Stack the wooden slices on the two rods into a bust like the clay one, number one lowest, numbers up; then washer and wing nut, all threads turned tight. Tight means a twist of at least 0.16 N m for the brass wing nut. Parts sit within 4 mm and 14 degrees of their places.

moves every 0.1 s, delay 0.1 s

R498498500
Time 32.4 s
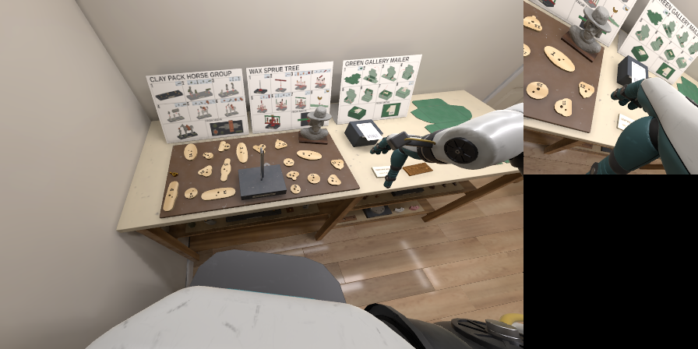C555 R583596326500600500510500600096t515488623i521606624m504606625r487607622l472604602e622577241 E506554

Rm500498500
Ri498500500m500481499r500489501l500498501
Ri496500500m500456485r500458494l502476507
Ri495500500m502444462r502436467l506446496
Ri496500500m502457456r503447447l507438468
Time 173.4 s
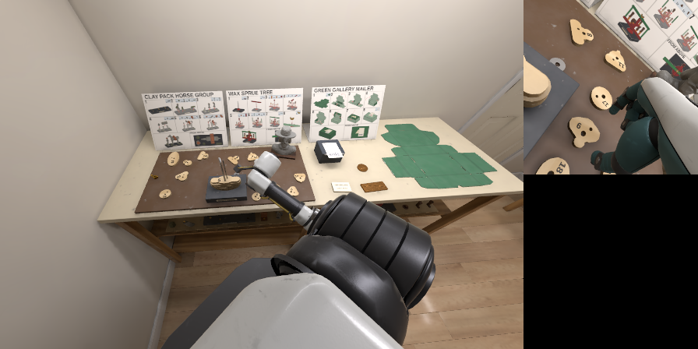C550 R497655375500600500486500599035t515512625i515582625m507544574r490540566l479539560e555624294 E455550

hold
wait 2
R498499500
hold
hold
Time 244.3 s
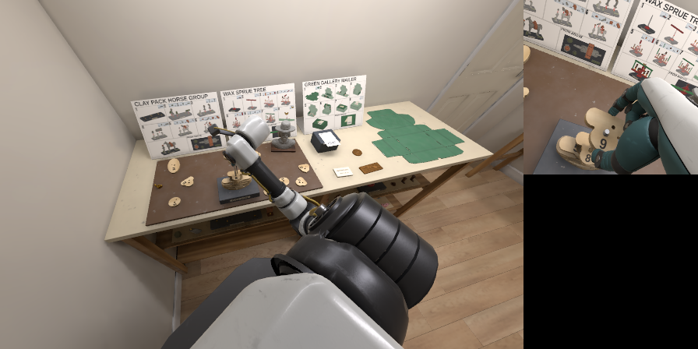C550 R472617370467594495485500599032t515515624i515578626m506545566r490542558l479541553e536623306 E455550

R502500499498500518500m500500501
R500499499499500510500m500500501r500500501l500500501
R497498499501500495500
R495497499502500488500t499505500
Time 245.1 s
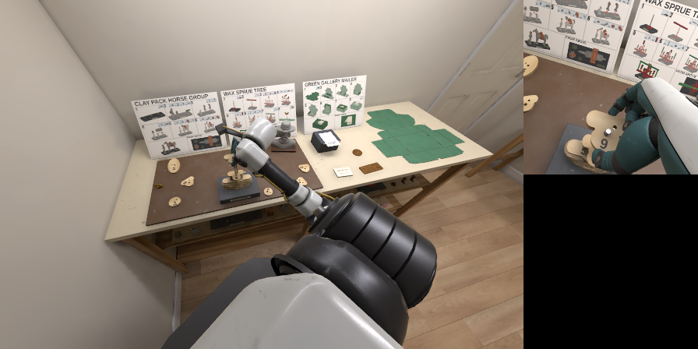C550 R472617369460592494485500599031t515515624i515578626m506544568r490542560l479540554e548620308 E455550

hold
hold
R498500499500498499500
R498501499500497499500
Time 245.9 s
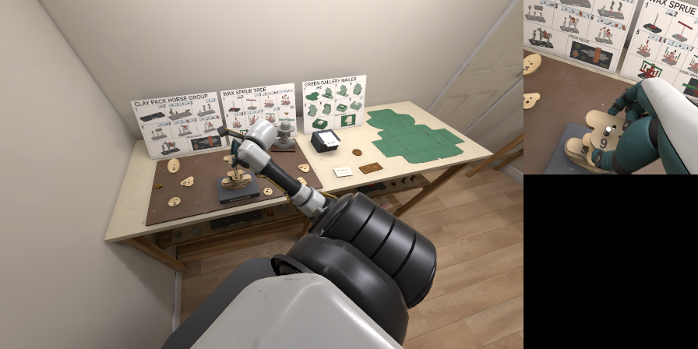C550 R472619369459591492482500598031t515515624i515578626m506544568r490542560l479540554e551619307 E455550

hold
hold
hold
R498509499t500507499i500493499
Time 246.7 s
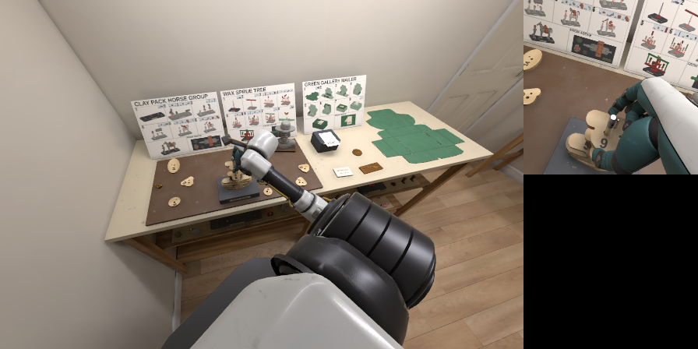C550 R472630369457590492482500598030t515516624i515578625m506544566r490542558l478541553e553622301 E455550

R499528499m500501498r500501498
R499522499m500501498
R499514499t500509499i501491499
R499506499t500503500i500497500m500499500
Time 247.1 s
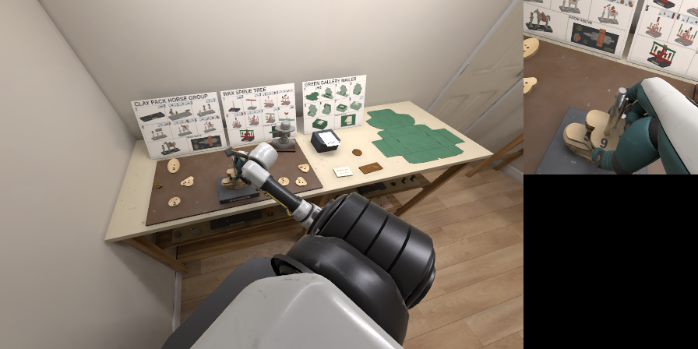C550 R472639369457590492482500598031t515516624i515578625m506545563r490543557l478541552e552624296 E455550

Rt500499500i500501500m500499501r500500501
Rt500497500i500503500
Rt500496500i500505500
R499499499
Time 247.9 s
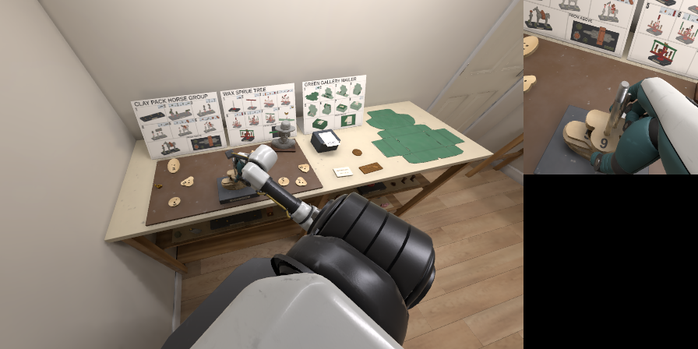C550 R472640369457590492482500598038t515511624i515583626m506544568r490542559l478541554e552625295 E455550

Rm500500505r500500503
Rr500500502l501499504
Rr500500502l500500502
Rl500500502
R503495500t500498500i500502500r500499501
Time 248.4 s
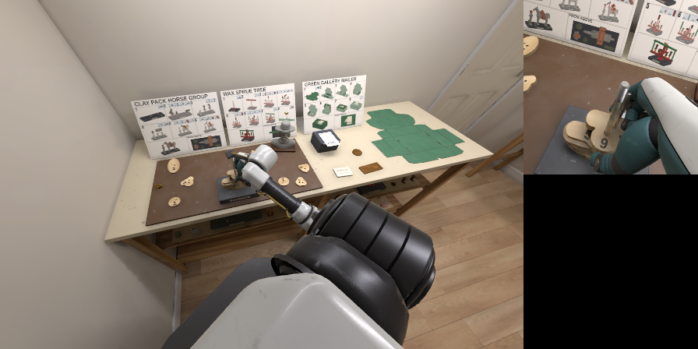C550 R472640369457590492482500598038t515510624i515583626m506544574r490541564l479539559e552625295 E455550

R510488502r500499501
R518482508501501498500
R524478516501502496500r500500501
R521475528501503492500
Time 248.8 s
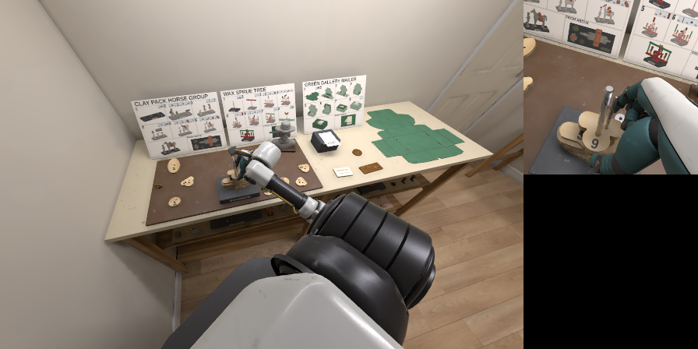C550 R477635372458590493483500599040t515509624i515585626m506544574r490540565l478539560e563616303 E455550

R513473539502503487500
R497477543503501485500
R479484540503498484500
R464494530502495485500
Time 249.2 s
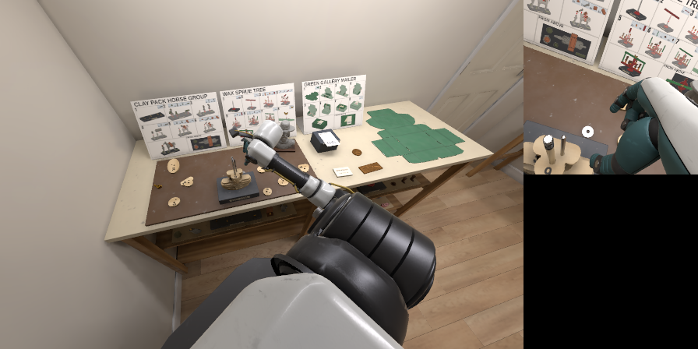C550 R481627387473596497485499599041t515509624i515585626m506544574r490540566l478539560e545616314 E455550

R452504517502491487500
R446512505502487490500
R445517497503485493500
R447518492503485495500
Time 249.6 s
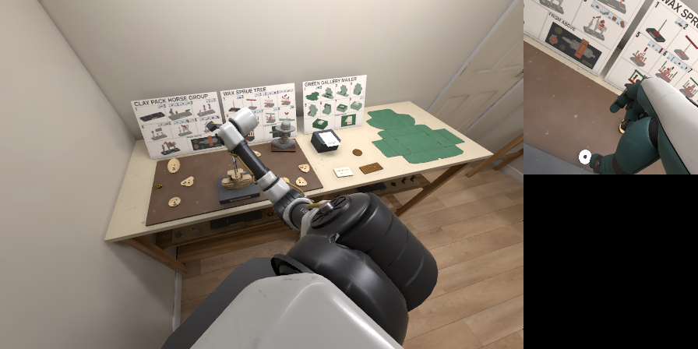C550 R464629394489599496472501596041t515509624i515585626m506544574r490540566l478539560e514618312 E455550

R448520489502485497500
R448521487502485497500
R449521486502485498500
R449521485502485498500
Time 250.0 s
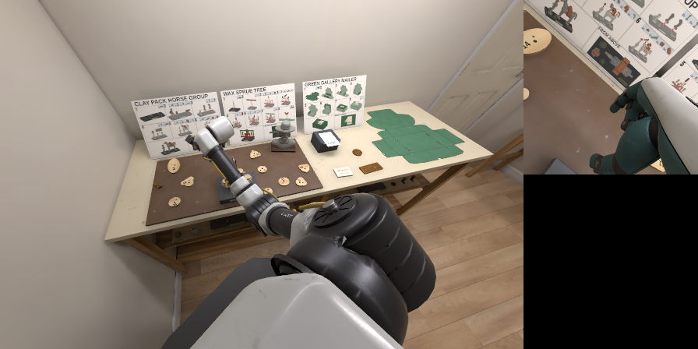C550 R443638390495600497452501588041t515509624i515585626m506544574r490540566l478539560e498616307 E455550

R451521485502484498500
R451521484502484498500
R453522484502484499500
R457523484502485499500
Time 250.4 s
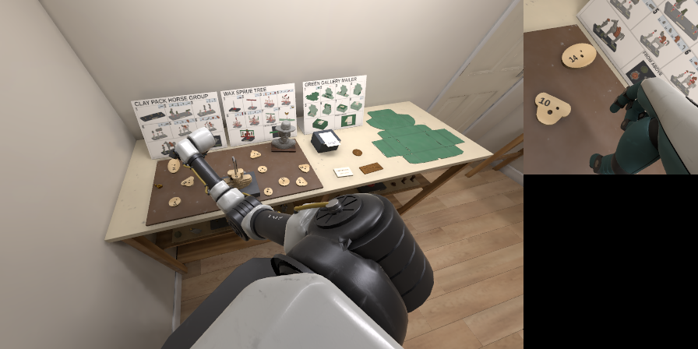C550 R424647384499600498434501575041t515509624i515585626m506544574r490540566l478539560e486611304 E455550

R470521488502489499500
R482517492501493500500
R493508496
hold
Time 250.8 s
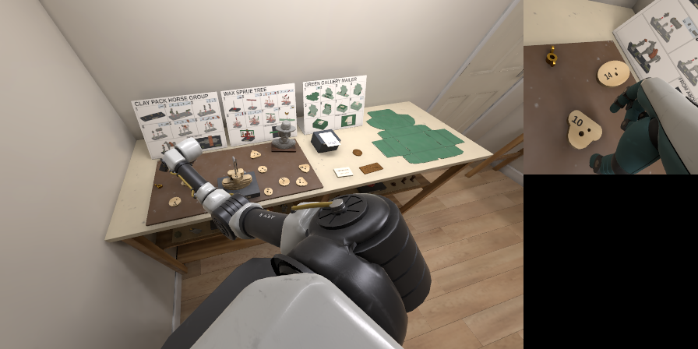C550 R413655381501600500425501566041t515509624i515585626m506544574r490540566l478539560e482608304 E455550

hold
hold
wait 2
R501499499
hold
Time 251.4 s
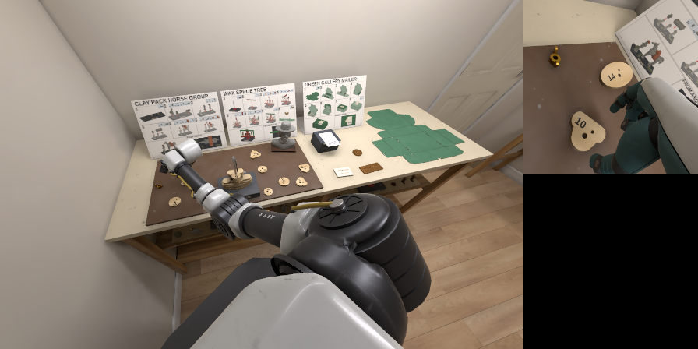C550 R413656381500600500424500565041t515509624i515585626m506544574r490540566l478539560e481608304 E455550

hold
hold
R497508494
R494518491
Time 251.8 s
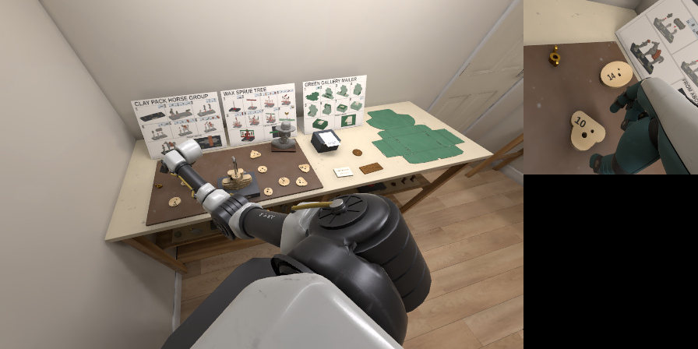C550 R413657380500600500424500565041t515509624i515585626m506544574r490540566l478539560e481608303 E455550

R495522491
R497517496501500500500
R499514498
R500511498
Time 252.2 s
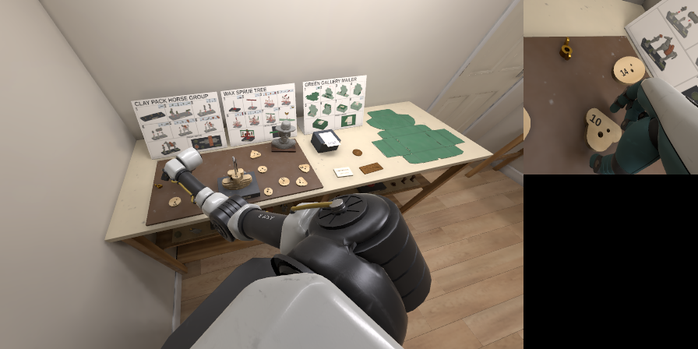C550 R411665379500600500424500565041t515509624i515585626m506544574r490540566l478539560e481608303 E455550

R501506498
hold
hold
hold
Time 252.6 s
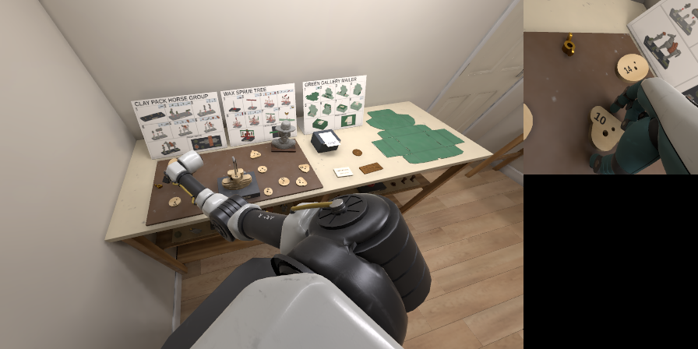C550 R411667379500600501424499565041t515509624i515585625m506544574r490540566l478539560e481608303 E455550

Rt500505500i500495500
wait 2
Rt500504500i500495500
Rt500504500
Ri500495500
Rt501504500i501495500
Ri501495500
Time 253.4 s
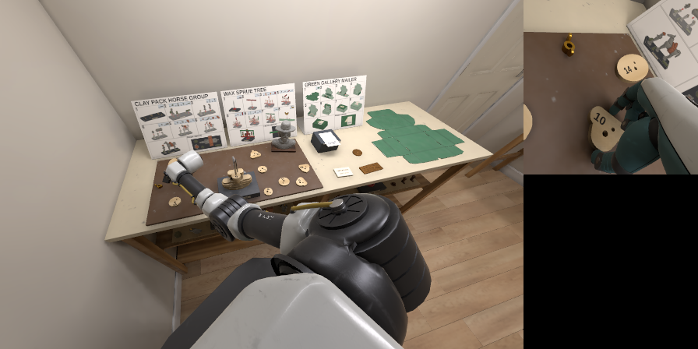C550 R411667379500600501424499565033t515514624i514580625m506544574r490540566l478539560e480608303 E455550

Rt501504500i501495500
Rt500499500i500495500
Ri500495500
Rt500501500i500499500
Rt500506499i501495499m500500499r500500499l501500499
Rt500511499i501490499m500500497r500500497l501500497
R501499498t501513498i502487498
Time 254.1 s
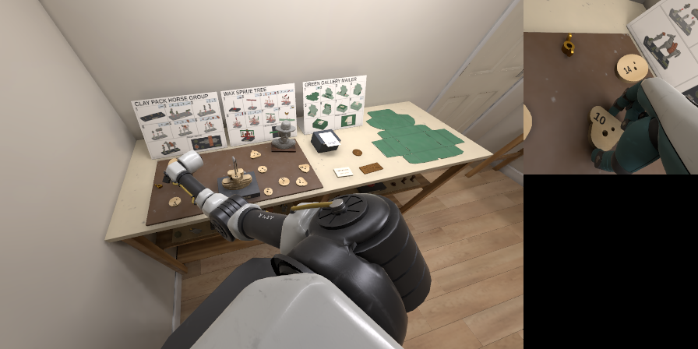C550 R411667379499600501424499565030t515516624i515578625m506544573r490540565l479539559e481608303 E455550

R500492498t501511499m500500497r500500497
R502482499500501499500t501511499m500500497r500500497l501500497
R510470504500504500500m500500497
R521463508500509500500m500500497r500500497
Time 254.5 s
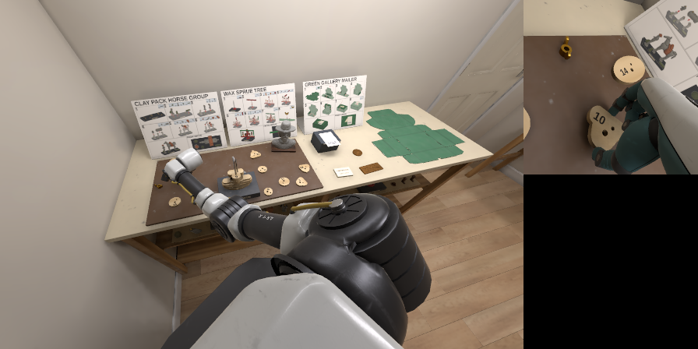C550 R413661379500600500426500567029t515517624i516577625m506544569r490540561l479539555e482609302 E455550

R533461512500513500500m500500497r500500497l500500498
R542464512500515500500
R546466509500514500500m500500497r500501497l500501498
R548466506500513499500
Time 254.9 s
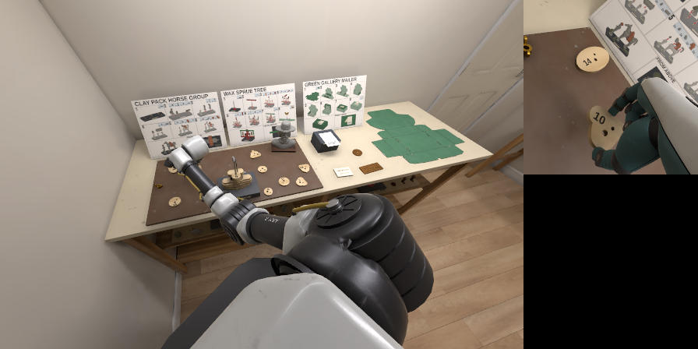C550 R428647384499600501440499580029t515517624i516577625m506544566r490540558l479539553e489615302 E455550

R547464502500512499500
R546462500500511499500m500501498r499501499l500501499
R543460499499510500500
R541458499499510500500
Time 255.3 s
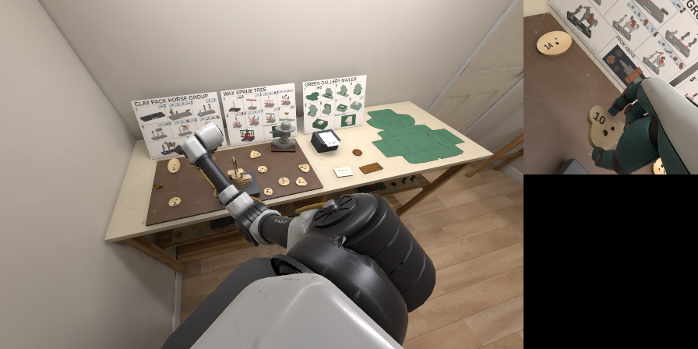C550 R446633385499600501453499588029t515517624i516577625m506545563r490541557l479541552e498618304 E455550

R540456500500510499500r500501499l500501499
R539454499500509499500
R539455496500508499500
R538459492499507499500
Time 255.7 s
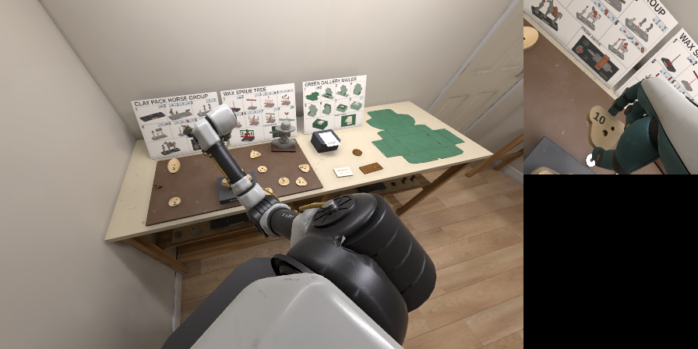C550 R462616385500600501464499593029t515517624i516577625m506545563r490542556l478542551e506617311 E455550

R533471487t502512498r500501500
R526484485
R515493488
R505497494500500500500
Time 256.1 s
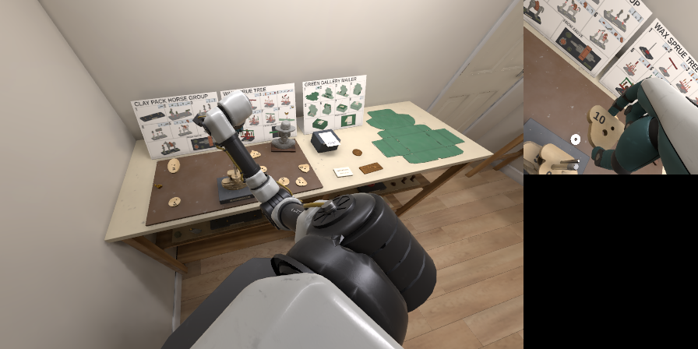C550 R472609380500600500468500595029t516517624i516577625m506545563r490543556l478542551e515617314 E455550

hold
hold
hold
R500498499
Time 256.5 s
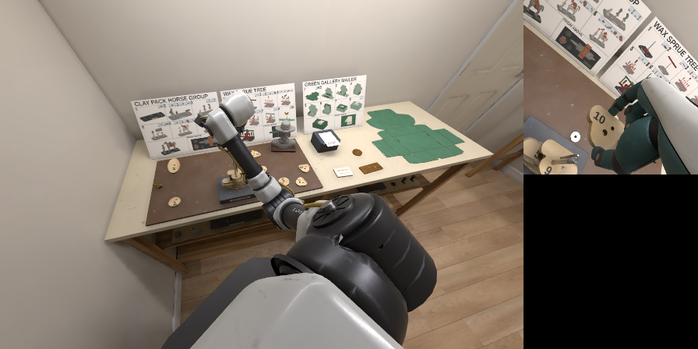C550 R472609380500600500468500595029t516517624i516577625m506545563r490543556l478542551e515617314 E455550

R500498498
R500498492
R500498484
R500499479
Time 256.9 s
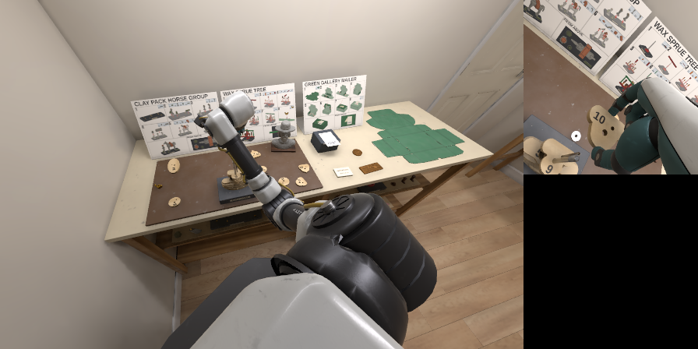C550 R472609377500600500467500595029t516517624i516577625m506545563r490543556l478542551e514618312 E455550

R500500477500501500500
R499503480
R500505484
R500505491
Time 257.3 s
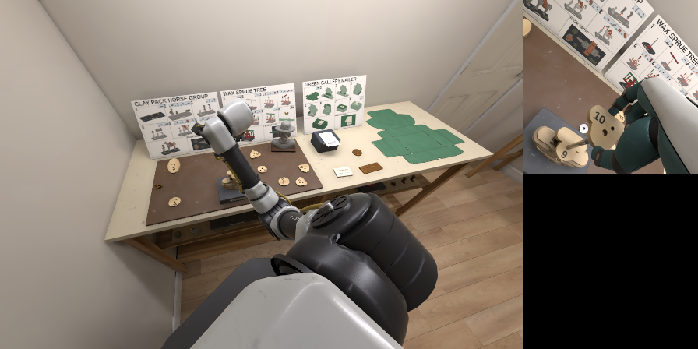C550 R473610370500600500468500595029t516517624i516577625m506545563r490543556l478542551e512622307 E455550

R500504496
R499502499
R499502499
R499502498
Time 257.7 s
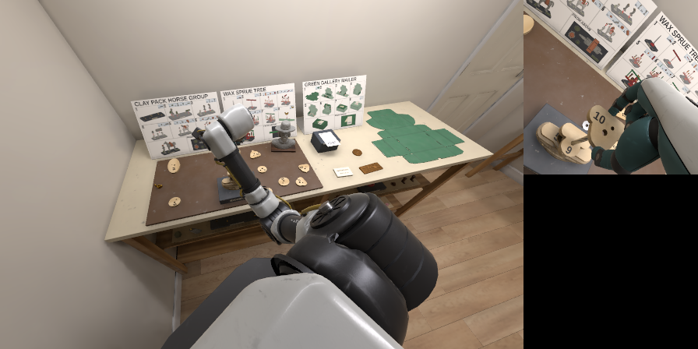C550 R472612370500600500468500595029t516517624i516577625m506545563r490543556l478542551e513623305 E455550

R500502498
hold
hold
hold
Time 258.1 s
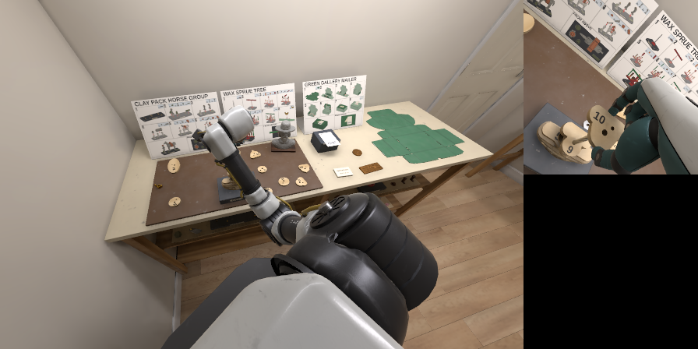C550 R472613369500600500468500595029t516517624i516577625m506545563r490543556l478542551e513623305 E455550

R500504499499500503500t501509499i500491499
R501509500498500507500t501508499i500492499
R503508500496500512500t500507499i500493499l500500501
R504503500495500516500t500506500i500494500m500500501r500500501
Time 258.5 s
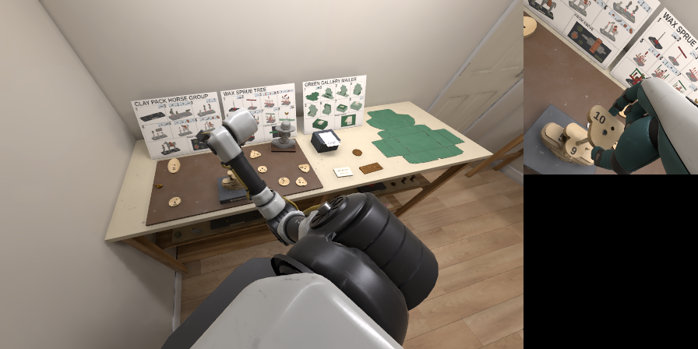C550 R473616370492600497468500595030t517516624i515577625m506545563r490543556l478542551e523624306 E455550

R503500500494500518500m500500502l501499502
R503500500494500519500t499506500i500495500m500499503r500499502
R503500499494500519500
R502501499494500519500t499506499m500499502r500499502l500500501
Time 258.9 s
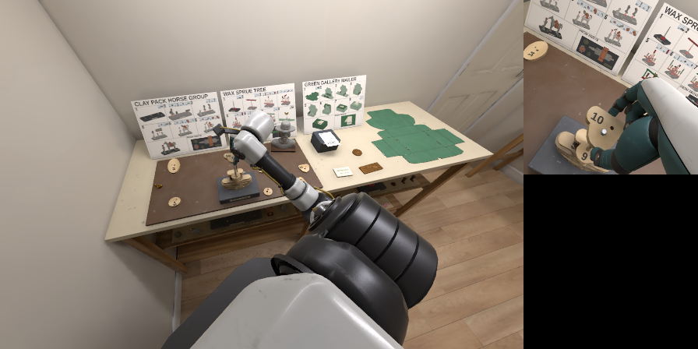C550 R473616370467594490468499595030t517516625i515577626m506544565r490542558l479541553e553615313 E455550

R502501499494500519500t498505499
R501501499494500516500m500500501l500499501
R498499498498499504500i501495499m500500501
R496498498503500492500
